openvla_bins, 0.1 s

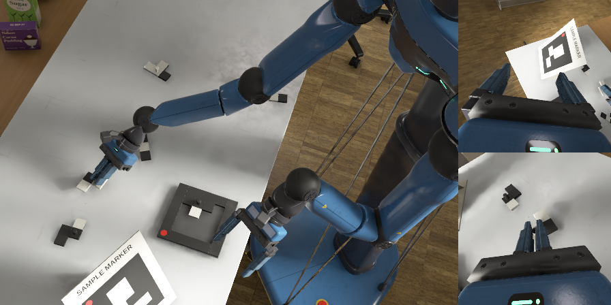R -371 74 1813, -64 74 20, -66 -67 35, 11. L 9 226 1427, -66 70 27, -60 -71 38, 94. Base. Camera 1662, 8 -52 -85

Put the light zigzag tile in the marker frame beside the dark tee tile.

129 126 125 128 128 128 0 128 128 128 128 128 128 255 128 128 128
